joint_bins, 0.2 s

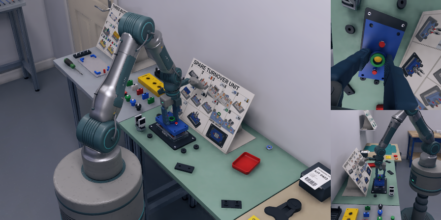R joints -8 34 116 -4 26 114, 526 64 944, 7 -2 -100, 97 -22 7, 39. Torso joints 260. Base. Camera -745 -1081 2218, 59 56 -58, 68 -74 -2

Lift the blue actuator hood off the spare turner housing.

130 112 128 130 144 123 84 128 128 128 128
